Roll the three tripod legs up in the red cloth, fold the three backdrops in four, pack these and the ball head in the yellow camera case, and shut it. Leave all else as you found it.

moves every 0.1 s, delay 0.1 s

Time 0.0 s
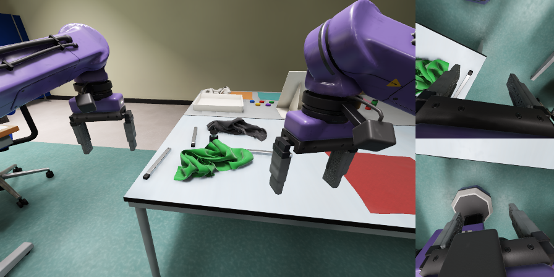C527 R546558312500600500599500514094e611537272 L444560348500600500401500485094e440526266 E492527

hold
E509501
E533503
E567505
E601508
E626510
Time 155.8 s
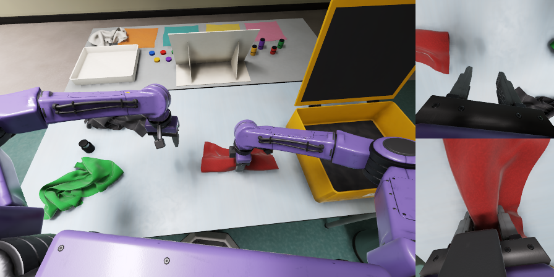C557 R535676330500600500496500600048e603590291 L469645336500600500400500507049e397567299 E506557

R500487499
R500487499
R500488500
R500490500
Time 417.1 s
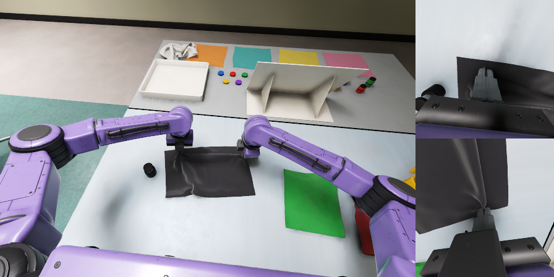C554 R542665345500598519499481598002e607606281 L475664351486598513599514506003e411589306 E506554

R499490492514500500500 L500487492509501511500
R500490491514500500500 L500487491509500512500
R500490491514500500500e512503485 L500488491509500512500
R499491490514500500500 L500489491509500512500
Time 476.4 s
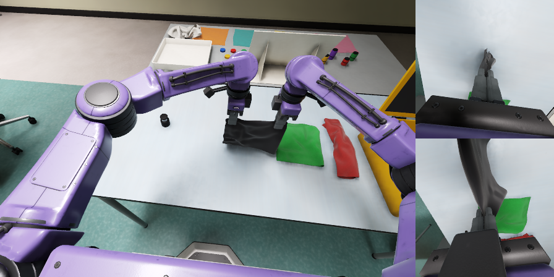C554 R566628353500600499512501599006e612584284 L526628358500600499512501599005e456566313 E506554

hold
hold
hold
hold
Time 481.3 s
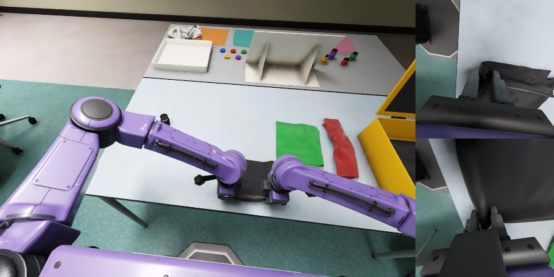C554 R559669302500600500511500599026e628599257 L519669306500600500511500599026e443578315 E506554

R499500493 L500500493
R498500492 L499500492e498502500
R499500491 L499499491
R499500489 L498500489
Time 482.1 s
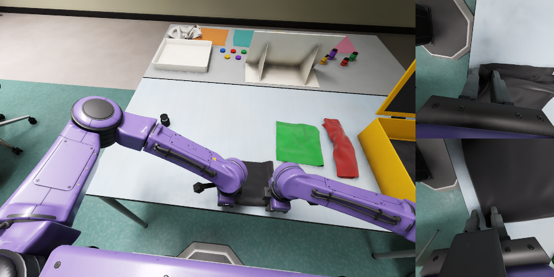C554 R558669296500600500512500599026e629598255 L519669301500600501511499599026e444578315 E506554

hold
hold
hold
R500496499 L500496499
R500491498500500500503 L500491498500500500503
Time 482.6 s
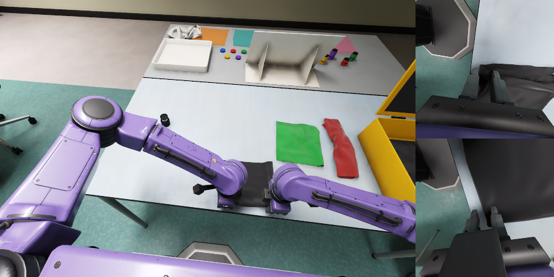C554 R558669295500600500512500599026e630598255 L518669299500600500511499599026e444578315 E506554

R501482498 L499482498
R501474497 L498474497e493486501
R502467497e506489495 L497467497499498500500
R503464497500500500505 L496464498499496500505
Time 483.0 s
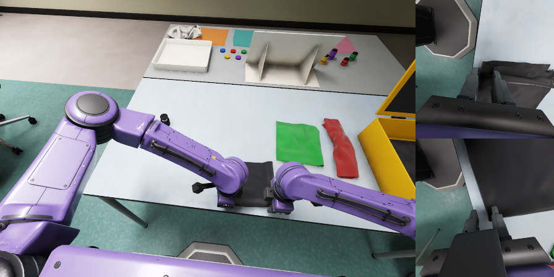C554 R558664294500600500512500599029e630596254 L518664299500600501511499599029e443575315 E506554

R504464498500502500500 L493464500499491500500
R506464499500504500503 L489464502500487500503
R507466500500505500500 L484466505500484501500
R508467500500506500503 L479467507500483501500e476474494
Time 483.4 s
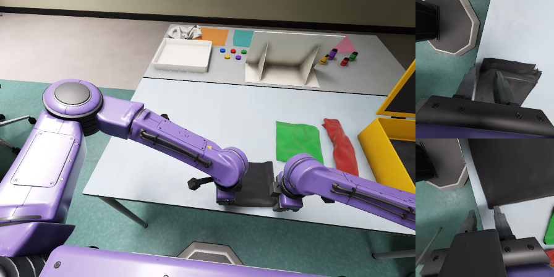C554 R560651294500600500514500599037e632591253 L516651299501600500501500600037e439567315 E506554

R508469500500506500500 L474469509499483501500e470477492
R509470500500506500500 L470470510499483500505e463480490
R510472501499506500500 L465472513499483500500e459481487
R512473502500505500505 L462474514500483500500e456483484
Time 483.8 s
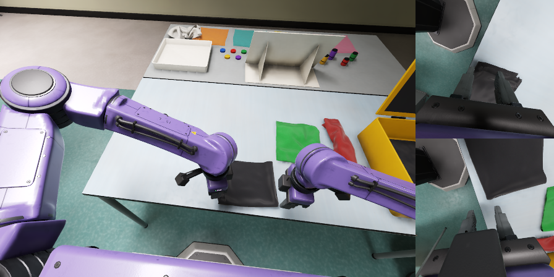C554 R563641294500600501521499598040e634586250 L507641302501600500482500598042e430559312 E506554

R512477502499505500500 L461477515500484501500e457485482
R511481502500504500500 L463481515500485501503e461490482
R509487502500504500500 L470487512500489501500
R506492502 L478492509500492501500
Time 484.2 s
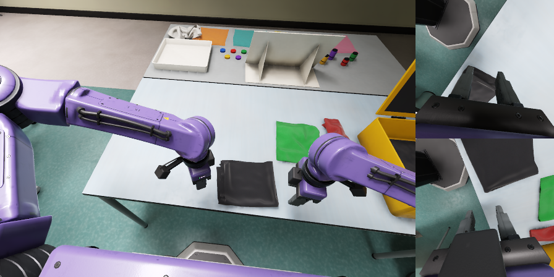C554 R566633294499600500526500597045e636581247 L495633307501600500464500593045e416554307 E506554

R504496502 L488496505
R502498501
hold
hold
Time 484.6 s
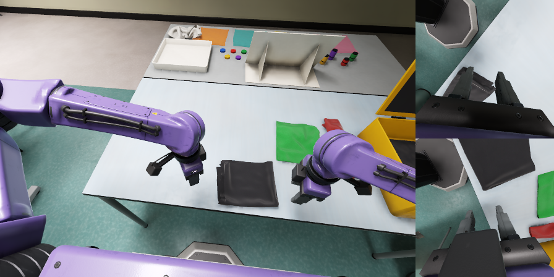C554 R568632295499600501528500596045e636580246 L491632308500600500460500591045e411553304 E506554

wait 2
B500500503
B500500508
B500500515
L499500500 B500500522
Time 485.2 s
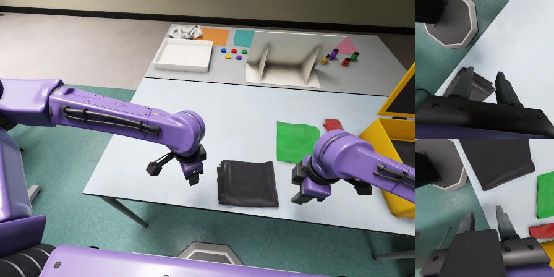C554 R568632295499600500528500596045e636580246 L491632308500600500460500592045e411553304 E506554

B500500529
B500500535
R499500501 L499500500 B500500540
B500500546
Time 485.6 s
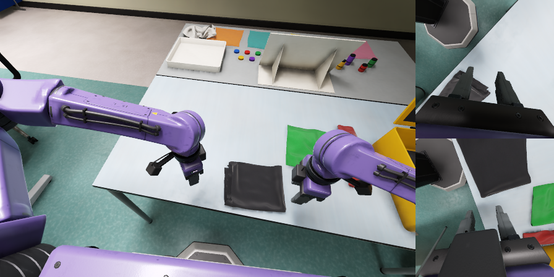C554 R568632295499600500528500596045e636580246 L491632308500600500460500592045e411553304 E506554

B500500552
B500500557
L499500500 B500500562
B500500566
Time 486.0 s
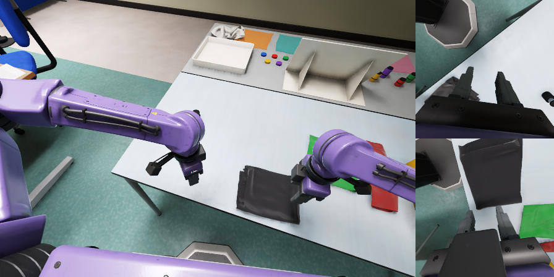C554 R567632295499600500528500596045e636580246 L491632308500600500460500592045e411553304 E506554

B500500571
B500500574
B500500578
B500500581
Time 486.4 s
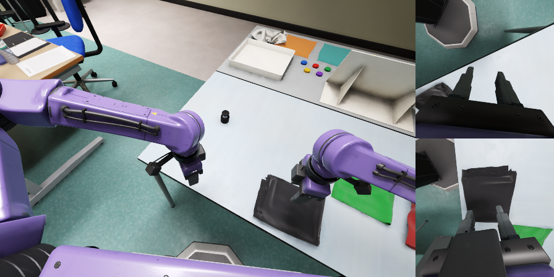C554 R567632295499600500528500596045e636580246 L491632308500600500460500592045e410553304 E506554

R499500500 B500500585
B500500587
B500500589
B500500590
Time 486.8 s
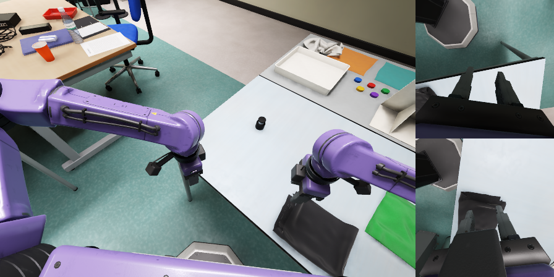C554 R567632295499600500528500596045e636580247 L491632308500600500460500592045e410553304 E506554

B500500591
B500500592
B500500592
B500500591
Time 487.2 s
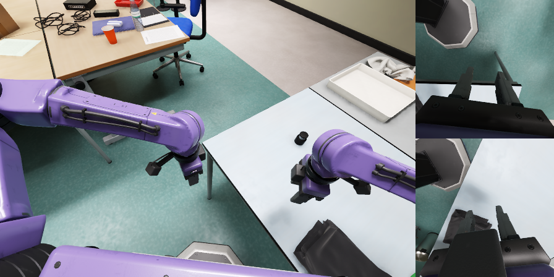C554 R567632295499600500528500596045e636580247 L491632308500600500460500592045e410553304 E506554

B500500590
B500500589
B500500588
B500500585
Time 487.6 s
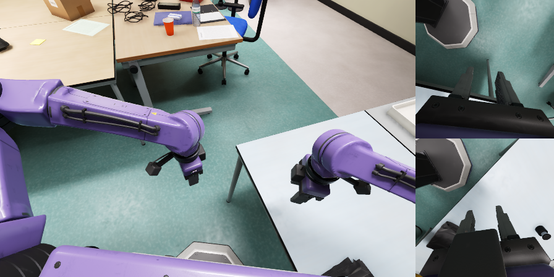C554 R567632295499600500528500596045e636580247 L491632308500600500460500592045e411553304 E506554

B500500582
B500500579
B500500576
B500500571
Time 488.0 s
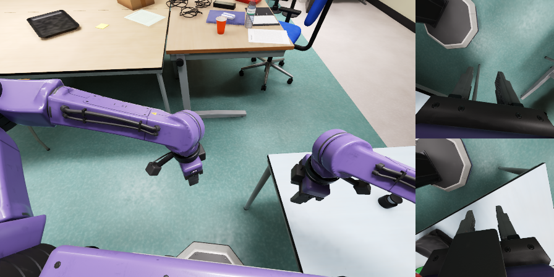C554 R567632295499600500528500596045e636580247 L491632308500600500460500592045e411553304 E506554

B500500567
B500500562
B500500558
B500500552
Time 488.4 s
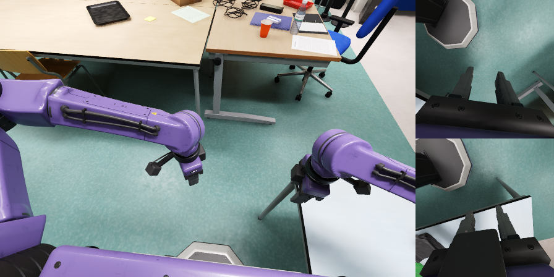C554 R567632295499600500528500596045e636580247 L491632308500600500460500592045e411553304 E506554

R501500499 B500500547
B500500541
B500500535
B500500529
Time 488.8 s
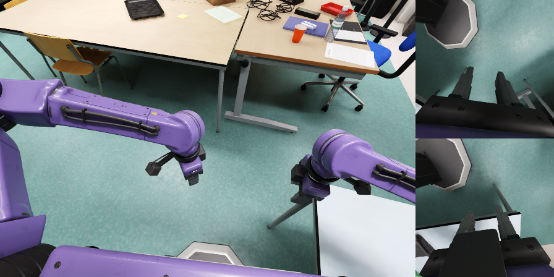C554 R567632295499600500528500596045e636580246 L491632308500600500460500592045e411553304 E506554

B500500522
L501500500 B500500516
R501500499 B500500510
B501500504
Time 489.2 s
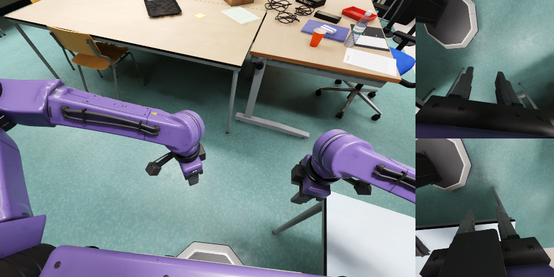C554 R568632295499600500528500596045e636580246 L491632308500600500460500592045e411553304 E506554

B506500500
B516500499
R500500502 B527500500
B536500500
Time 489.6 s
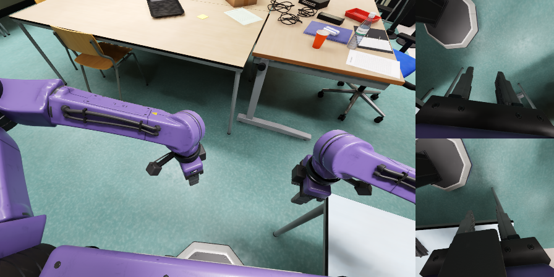C554 R568632295499600501528499596045e636580247 L491632309500600501460499592045e411553305 E506554

B545500500
B553500500
B561500500
B566500500
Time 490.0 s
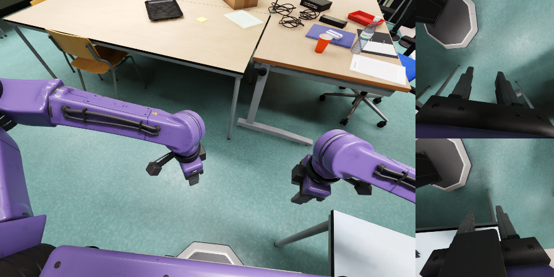C554 R568632295499600501528500596045e636580247 L491632309500600500460500592045e411553304 E506554

B570500500
B572500501
B574500501
B573500501
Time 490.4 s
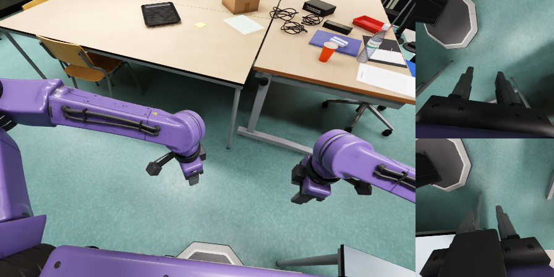C554 R568632295499600500528500596045e636580246 L491632308500600500460500592045e411553304 E506554

B571500500
B567500500
L500499499 B563500500
B556500501
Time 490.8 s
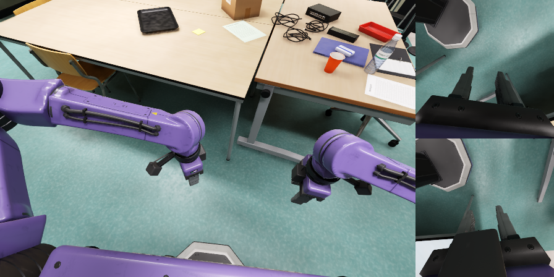C554 R568632295499600500528500596045e636580246 L491632308500600500460500592045e411553303 E506554

B549500501
B540500500
B530500500
B520500500
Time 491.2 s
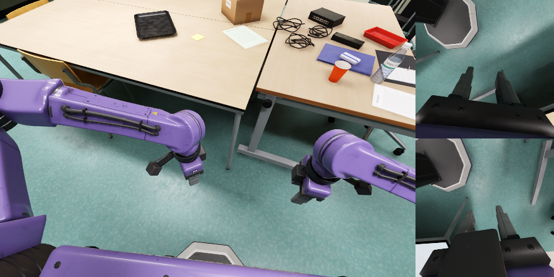C554 R568632295499600500528500596045e636580245 L491632308500600500460500592045e411552303 E506554

hold
B504500498
B505500493
B510500486
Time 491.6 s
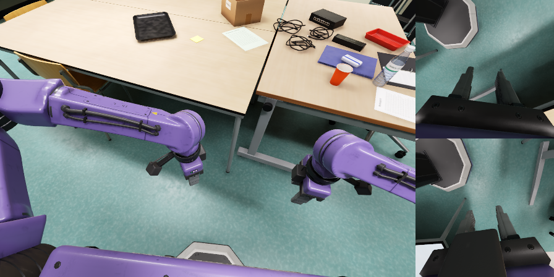C554 R568632295499600500528500596045e636580246 L491632308500600500460500592045e411553304 E506554

B514500479
R501501502 L501501503499500500500 B519500473
B524499466
R501500499 L501500500 B529499460
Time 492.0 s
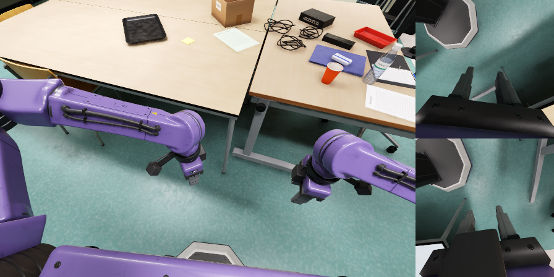C554 R568632295499600500528500596045e636580246 L491632308500600500460500592045e411553304 E506554

B533499455
B537499451
B541498444
B544498438
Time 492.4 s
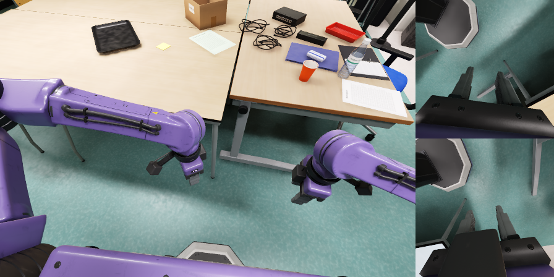C554 R568632295499600501528500596045e636580246 L491632309500600500460500592045e411553304 E506554

L501500500 B548497434
B551497430
R501500500 B554496426
B557496423
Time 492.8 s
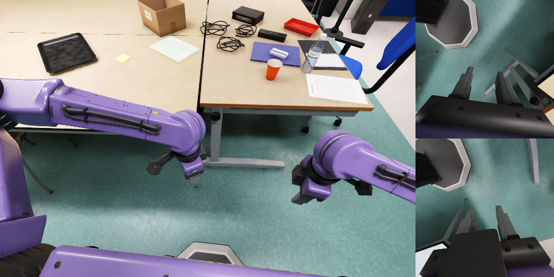C554 R568632295499600501528500596045e637580246 L491632309500600500460500592045e411553304 E506554

R501500500500501500500 B560496420
B561495418
B563495414
B564495413
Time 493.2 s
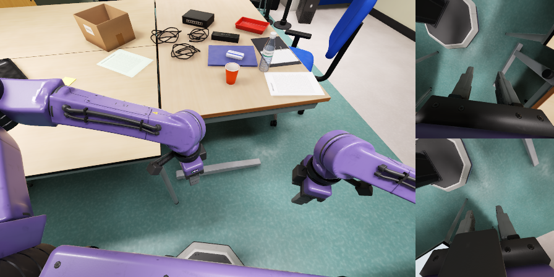C554 R568632295500600500528500596045e637580246 L491632308500600499460501592045e411553304 E506554

R501500499 B566495413
L501500500 B566494409
B567494409
B567494410
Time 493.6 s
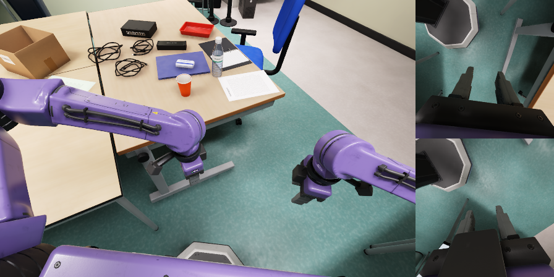C554 R568632295500600500529500596045e637580245 L491632308500600499460501592045e411553304 E506554

B567494412
B566494411
B565494413
B564494415
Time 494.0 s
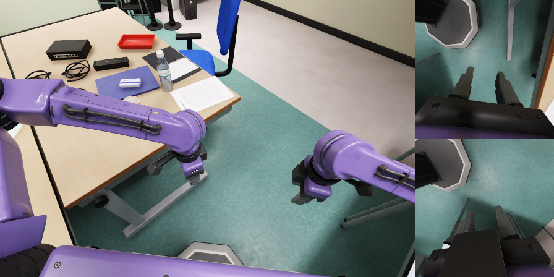C554 R568632294500600500529500596045e637580245 L492632308500600499460501592045e411553304 E506554

B562494417
B560495420
B558495423
B556495426
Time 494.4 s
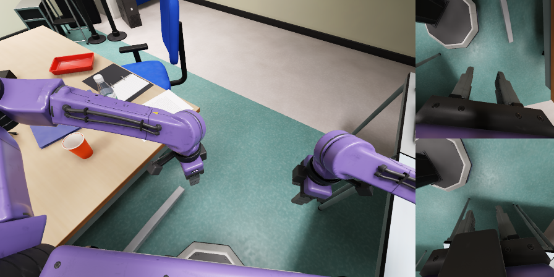C554 R568632294499600500529500596045e637580245 L491632308500600499460501592045e411553304 E506554

B553496429
B549496435
B546496439
B542497444
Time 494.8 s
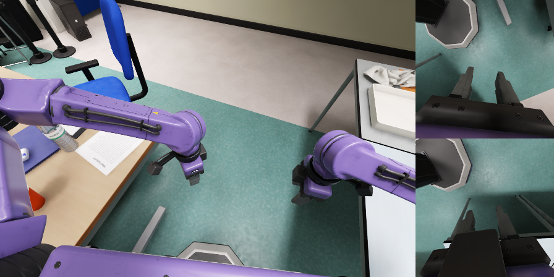C554 R568632294499600500529500596045e636580245 L491632308500600499460501592045e411553304 E506554

B539497451
R499500500 B535498456
L499499499 B531498462
B526498469
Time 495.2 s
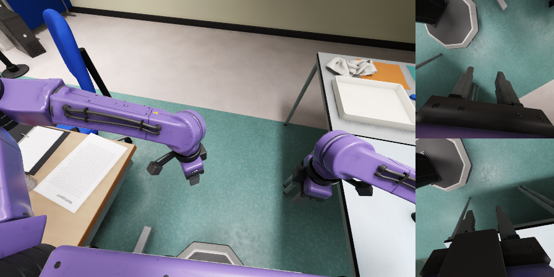C554 R568632294499600500529500596045e636580245 L491632308500600499460501592045e411553304 E506554

B521499474
B517499481
R499499499500499500500 L499500499 B512499487
R499499500 B508499491
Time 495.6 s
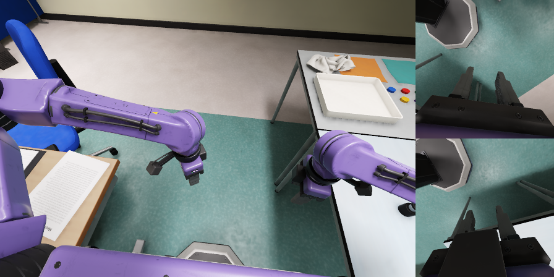C554 R568632295499600500529500596045e636580245 L491632308500600499460501592045e411552305 E506554

hold
hold
hold
hold
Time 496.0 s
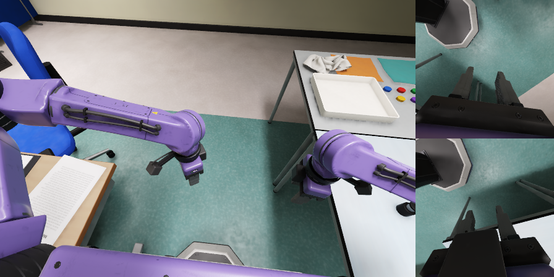C554 R568632295499600500528500596045e636580246 L491632308500600499460501592045e411553304 E506554

L500500500
hold
hold
hold
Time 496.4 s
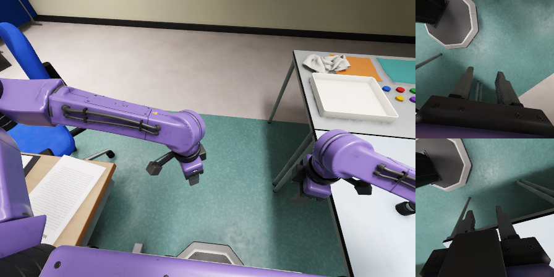C554 R568632295499600500528500596045e636580246 L491632308500600499460500592045e411553304 E506554

B500500500
B502500500
B506500500
B511500501
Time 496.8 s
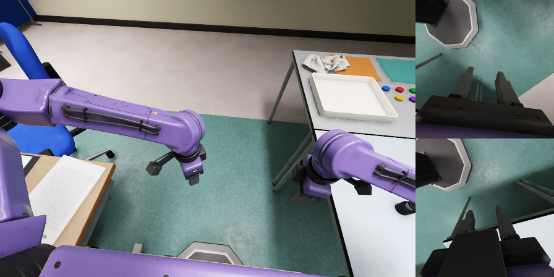C554 R568632295499600500528500596045e636580246 L491632308500600500460500592045e411553304 E506554

B516500503
B521500505
B526500506
B530501506
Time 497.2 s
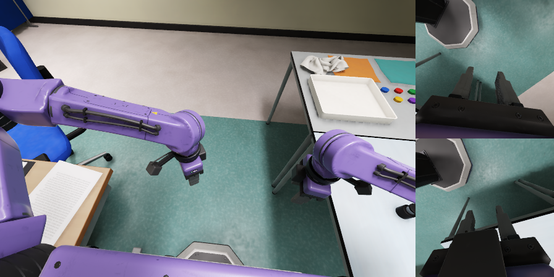C554 R568632295499600500528500596045e636580246 L491632309500600500460500592045e411553304 E506554

B534501507
B538501507
B543501506
B547501506
